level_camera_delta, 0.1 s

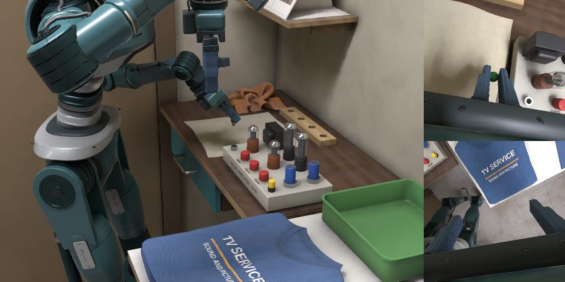R -6 358 1086, 0 100 1, 5 1 -100, 110. L 56 664 1644, 61 77 20, 31 0 -95, 14. Base. Camera 1567, 0 41 91, 100 1 0

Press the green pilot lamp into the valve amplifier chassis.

R500500500 L497496452500513501487 B500500500
